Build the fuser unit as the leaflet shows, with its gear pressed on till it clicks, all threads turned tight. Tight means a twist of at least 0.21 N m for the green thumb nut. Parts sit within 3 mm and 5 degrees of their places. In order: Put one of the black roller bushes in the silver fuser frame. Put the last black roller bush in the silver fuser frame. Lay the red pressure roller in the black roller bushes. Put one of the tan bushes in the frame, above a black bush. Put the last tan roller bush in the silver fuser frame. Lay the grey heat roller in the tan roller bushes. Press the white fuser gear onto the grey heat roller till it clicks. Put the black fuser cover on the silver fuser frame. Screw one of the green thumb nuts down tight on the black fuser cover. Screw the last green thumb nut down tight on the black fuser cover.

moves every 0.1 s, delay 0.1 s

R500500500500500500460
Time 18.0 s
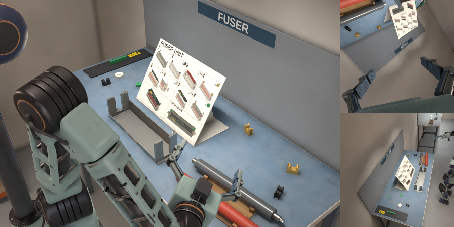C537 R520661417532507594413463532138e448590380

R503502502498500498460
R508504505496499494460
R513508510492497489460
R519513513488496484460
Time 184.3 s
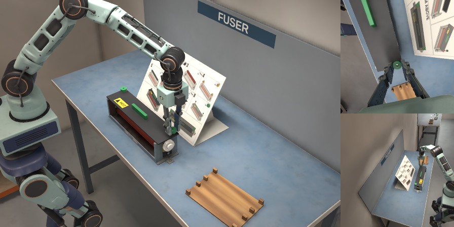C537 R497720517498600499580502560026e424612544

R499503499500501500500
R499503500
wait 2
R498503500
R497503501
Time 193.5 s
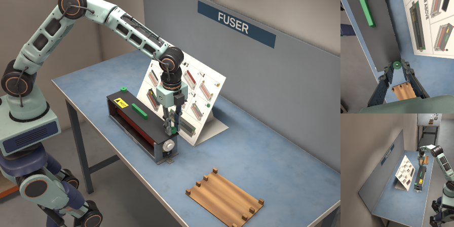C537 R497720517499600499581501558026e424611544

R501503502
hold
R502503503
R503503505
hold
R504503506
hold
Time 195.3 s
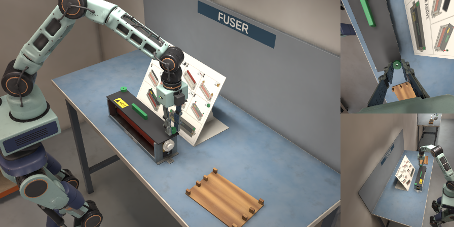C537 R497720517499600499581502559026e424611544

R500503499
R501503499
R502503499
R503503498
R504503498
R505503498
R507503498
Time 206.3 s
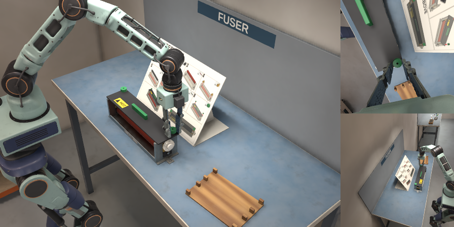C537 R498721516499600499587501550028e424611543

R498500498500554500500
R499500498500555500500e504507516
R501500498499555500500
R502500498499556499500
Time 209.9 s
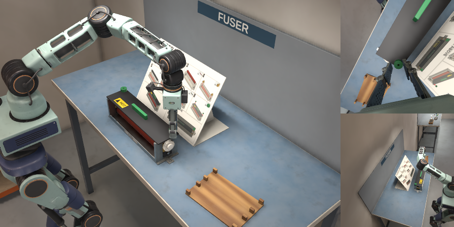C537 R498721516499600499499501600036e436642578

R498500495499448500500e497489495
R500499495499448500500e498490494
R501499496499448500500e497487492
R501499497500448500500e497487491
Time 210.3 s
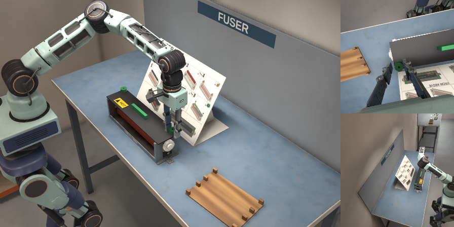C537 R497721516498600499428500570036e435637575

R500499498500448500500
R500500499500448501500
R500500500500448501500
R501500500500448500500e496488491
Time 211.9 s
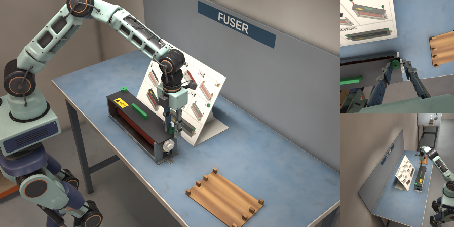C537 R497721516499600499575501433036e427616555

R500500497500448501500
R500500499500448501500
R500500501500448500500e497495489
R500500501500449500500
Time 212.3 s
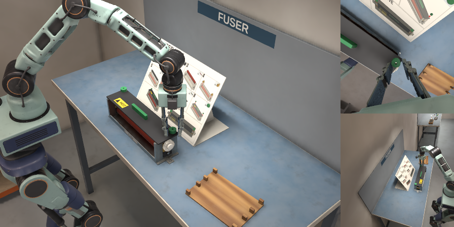C537 R497721515499600499600501507035e426613548

R500500500500452501500
R500500499500471500500
R500500500500490500500
hold
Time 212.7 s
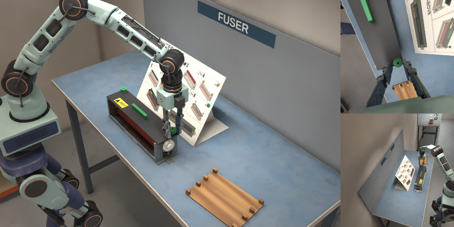C537 R498721515499600498581502559035e424612543

R499500500500500500500
hold
R499500500500501500486
R499500500500507500500
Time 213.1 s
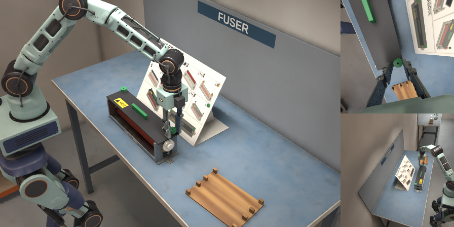C537 R498721515499600498581502559035e424611543

R499500500500516500500
R497500498500532501500
R497500497500547500500
R498500498500555500500e504506517
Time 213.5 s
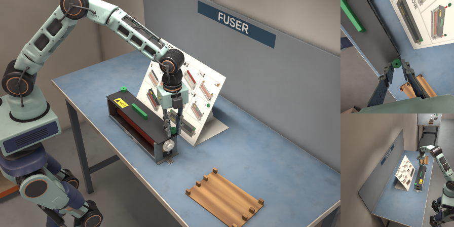C537 R498721516499600499596501528026e425612545

R499500498500556500500
R501500499499555500500
R502500498499555500500
R503500498499556499500e505509517
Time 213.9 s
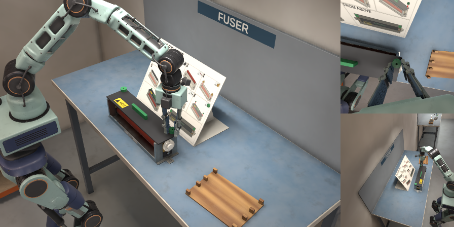C537 R496721516498600499585501448026e426614551

R505500497499553499500
R506500497499540499500
R506500496499527498500
R507500495498521498500
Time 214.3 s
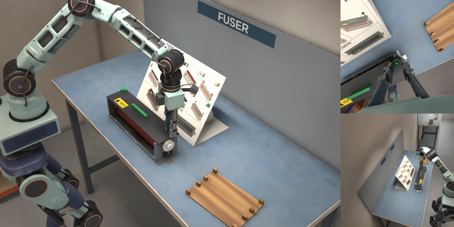C537 R496721517497600500534501406026e428617557

R507500494498519498500
R507500494498519498500e503505507
R507500494498522498500e503506508
R507500493498535498500e504508510
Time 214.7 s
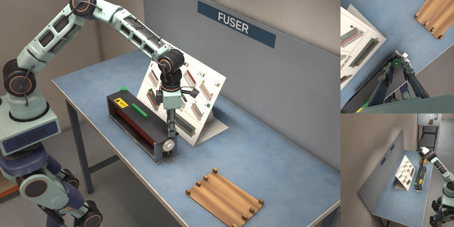C537 R496721517497600500506500400026e429619560

R507500493498548498500e505511513
R506500492498555498500e505513514
R506500491497556498500e505514514
R506500490497556499500e505514513
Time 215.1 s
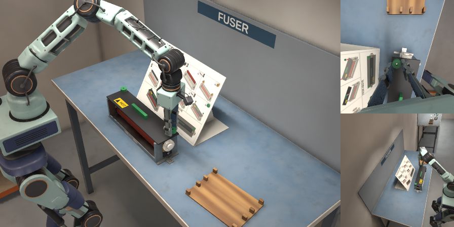C537 R496721518497600501440499420026e430623565

R505500489497557499500e505514513
R504500488497556499500e505514512
R502500489497557499500e505515512
R501499491497557500500e504516512
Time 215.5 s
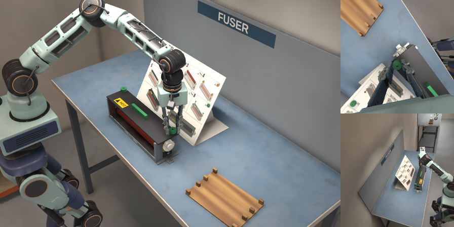C537 R497722517498600501400498491027e432629570

R501499492497555500500e504515511
R500499492497556500500e505515510
R500499492498556500500e505515508
R500499493498556500500e504515508
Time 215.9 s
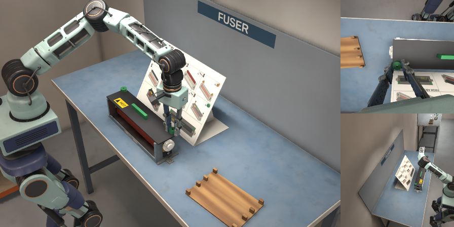C537 R497722517499600501426498568026e434635574

R500499493498557500500e504516508
R500499493498556500500e504515507
R500499493498556500500e504515506
R500499494498556500500e504515506
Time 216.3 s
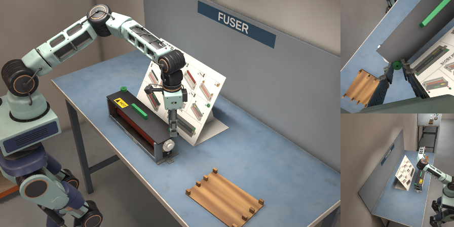C537 R497722517499600501501499600026e436641578

R500499494498552501510e504514504
R500499494498532501509
R500499496499512500500
hold
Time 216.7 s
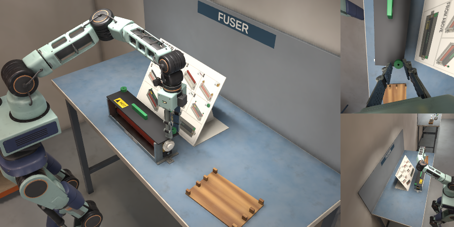C537 R497721516499600500557501582035e437646579

hold
hold
R500500499499478500500
R500500499500456500500e498491497
R499500499500449501500
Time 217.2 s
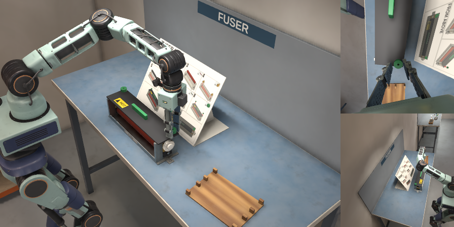C537 R498721516499600499546501589036e437645579

R499500499500448501500
R498500498500447500500e496488495
R499499498500447500500
R500499498500447500500
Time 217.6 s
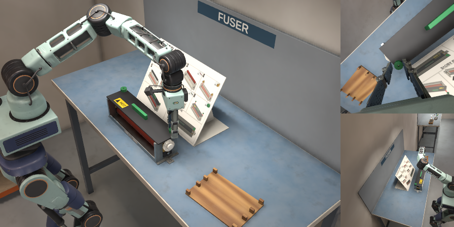C537 R497721516499600500470500595036e436639577

R500499499500447500500e497487493
R500500499500447500500
R500500500500448500500
R501500500500449500500
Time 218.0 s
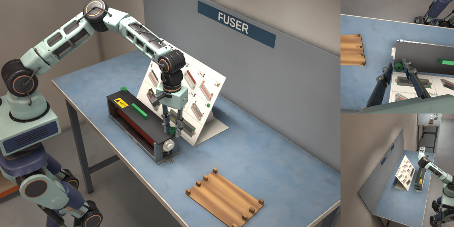C537 R497721516499600499410499544035e434634574

R500500500500448500500e497489491
R500500501500448500500
R500500501500448500500
R500499500500448501500
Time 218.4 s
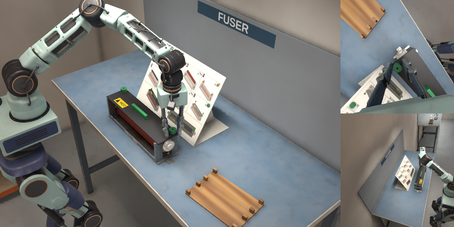C537 R497722516499600499405499468035e432628570

R500499500500449501500e497490489
R500500500500448500500
R499500500500448500500
R499500499500448500500e496490487
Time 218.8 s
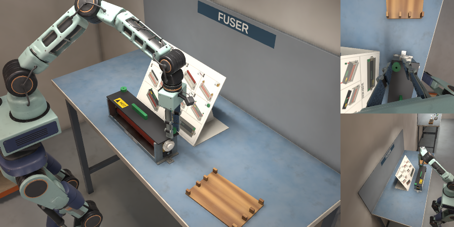C537 R497721516499600499457498410035e430622564

R499500498500448501500
R499500498500448501500
R500499498500449500500
R499499498500448500500e497492487
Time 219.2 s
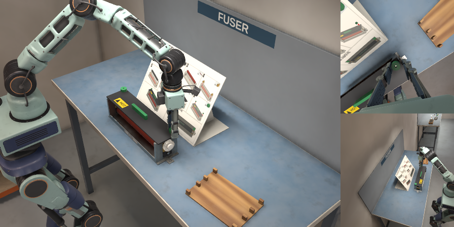C537 R497722516499600499534500406035e428618558

R499499498500448500500
R500500499500448501500
R501500500500447501500
R501500501501448500500
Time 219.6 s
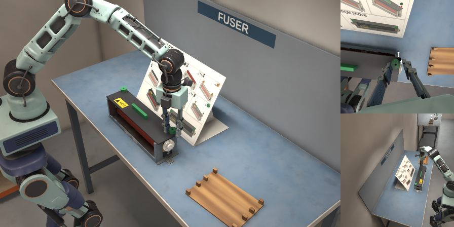C537 R497721516499600499591501458035e426614552

R500500501501448500500e497495488
R499500500500448500500
R500500501500452500500
R500500499500471500500
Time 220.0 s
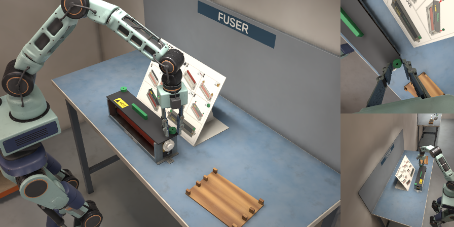C537 R497721516499600499593502536035e425612546

R500500499500490500500
hold
hold
hold
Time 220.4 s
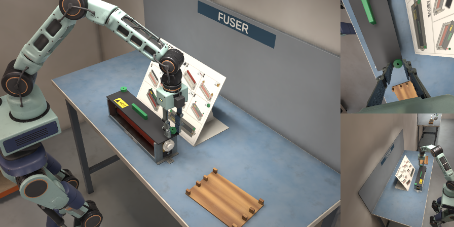C537 R497721516499600499581502559035e424611543

hold
hold
R500501499
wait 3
R500500500500506500486
R500500500500516500500
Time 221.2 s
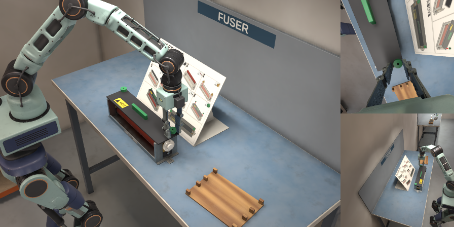C537 R497721516499600499582501558035e424612543

R499500499500532500500
R498500498500547500500e503505514
R498500498499554500500
R499500498499555500500
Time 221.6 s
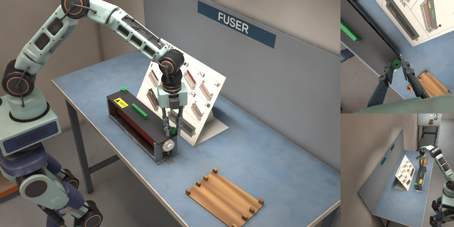C537 R497722516499600500600501507027e425613547

R500500498500556500500
R501499498500555500500e505509517
R502499498499556500500
R503499498499555500500
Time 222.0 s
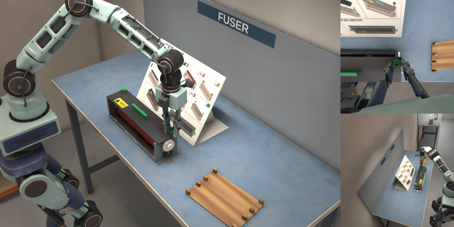C537 R496722516498600500572501431027e427615554

R504499497499556500500
R504499496499555499500e506511516
R505499495498555499500
R505499495498555499500
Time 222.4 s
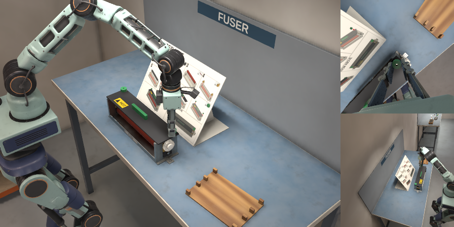C537 R496722517497600501498501400027e429619560

R505499494498556499500
R505499493498556498500e505513515
R504499492497556499500e505515516
R503499491497556499500e505515514
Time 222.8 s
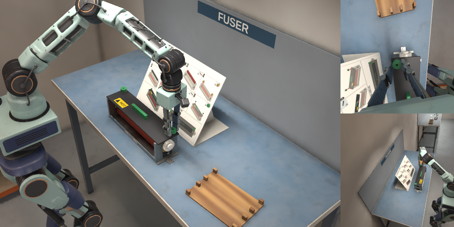C537 R497722518498600501424499435027e431624566

R501499492498555499500e504514512
R501499493498555500500e504514511
R501499493497555500500e505515511
R500499493497556500500e505516511
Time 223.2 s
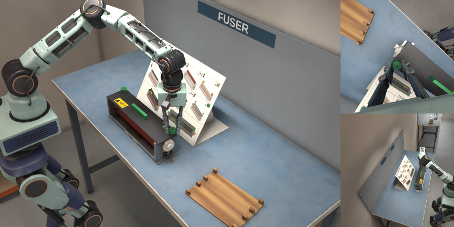C537 R497722517499600501401499512026e433630571

R500499493498556500500e505515509
R500499493498557500500e505515508
R499499493498556501500e505516507
R499499493498556501500e505516507
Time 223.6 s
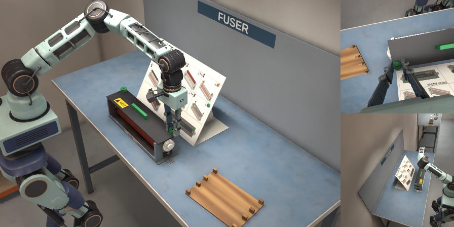C537 R497722517499600501443499582026e435636576

R499499494499555501500e505515506
R499499494499555500500e504514505
R499499495499555500500e504514504
R499499495499552501510e503513504
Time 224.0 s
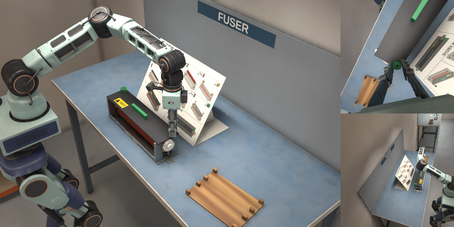C537 R498722517499600500522500598026e436643578

R499499495499533501509
hold
R500500499499502500500
hold
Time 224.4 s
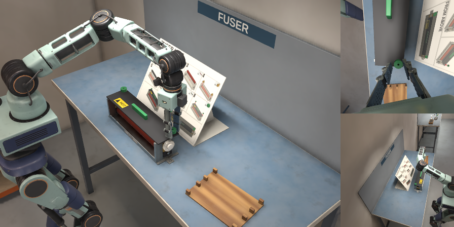C537 R497721516498600500558501582036e437646579

R500500500500500500500
hold
hold
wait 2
R499500500500477500500
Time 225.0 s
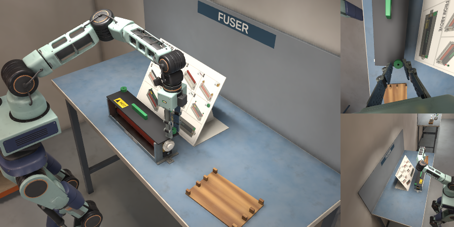C537 R497721516499600500558501582035e437646579

R499500500500454500500e497490497
R499500500500446500500
R500500500500445500500
R499499499500446501500e497487494
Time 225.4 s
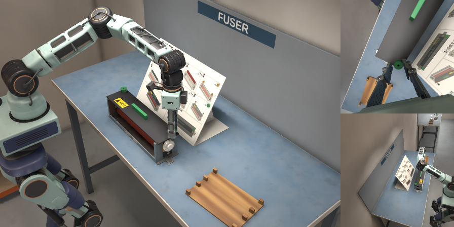C537 R497721516499600499506501600035e436642578

R499499499500445500500
R500500500501445500500e497487493
R500500500501445500500
R501500501500446500500
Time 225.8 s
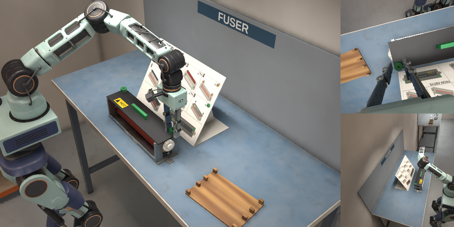C537 R497721516499600500430499572035e435636575

R500499501500445500500e496487492
R500499500500445500500
R500500500500446500500
R500500501500445500500e496488489
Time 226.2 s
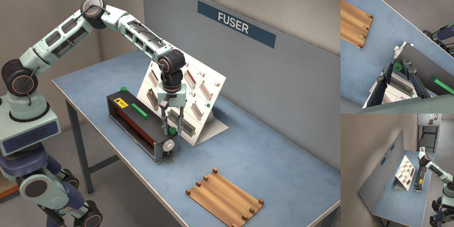C537 R497721516499600499400499497035e433630572

R500500501500446501500
R500500501500446501500
R500499500501449500500e496488488
R500499499501468500500
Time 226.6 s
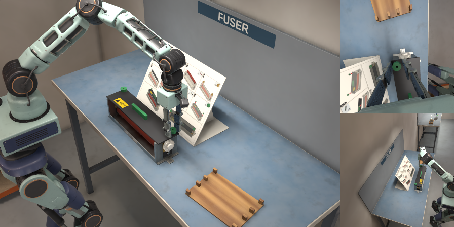C537 R497721517498600499435498424035e431624566

R500500500500489500500
hold
hold
R500500500500507500483
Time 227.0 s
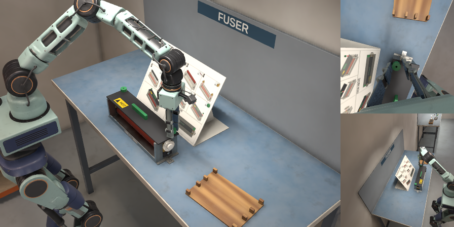C537 R497721516499600499460499409035e430623565

R500501500500516500500
R500501500500529500500
R499500498499541500500
R499500498499547500500e504512513
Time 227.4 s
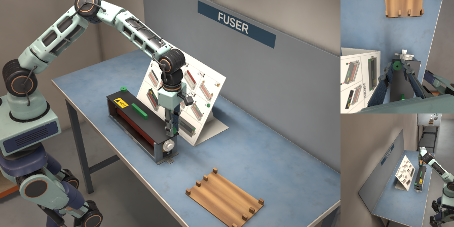C537 R497721517499600500439499421027e430624566

R499500498500547500500
R499500498500548500500
R500500498499548500500e505515511
R500500498499549500500
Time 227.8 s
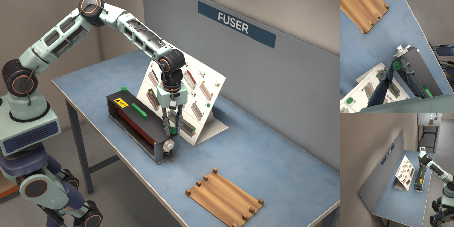C537 R497721517499600500402499479026e432628570

R500500498499548500500
R500500498499548500500e505514509
R500500498499546501500
R501500498499537500500
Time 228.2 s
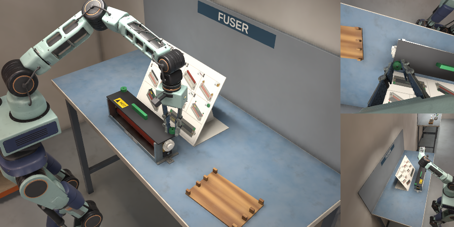C537 R497721517499600500413499550026e434634575

R501500498499527500500
R501500498500519500500
R501500497500511500500
R501500497499506500500
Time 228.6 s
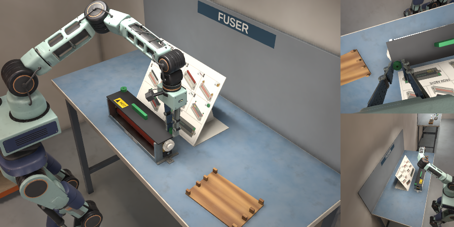C537 R497721517498600500443499582026e435637576

Re501504502
hold
hold
R501500497499513500500
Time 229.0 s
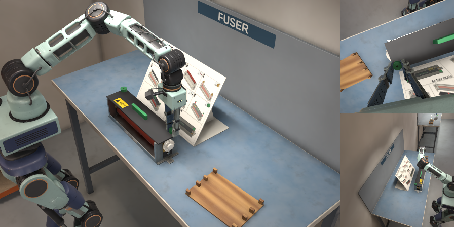C537 R497721517498600500447499585026e435638577

R501500497499523500500
R501500497499517500500
R501500497499507500500
hold
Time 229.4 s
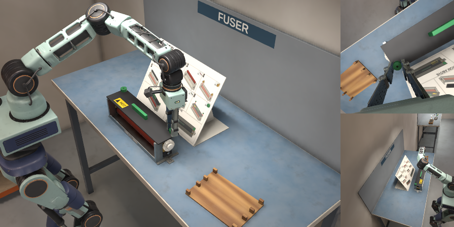C537 R497721517498600500466499594026e435639577

hold
R501500497499513499500e502506502
R501500497499524499500
R501500497499517500500
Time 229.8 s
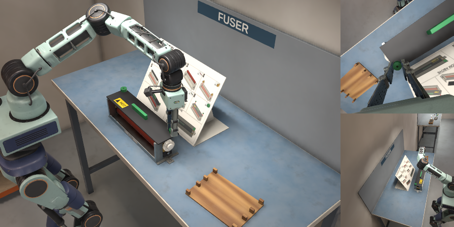C537 R497721517498600500475500597026e435640578

R501500497499506500500
hold
hold
R501500497499513499500
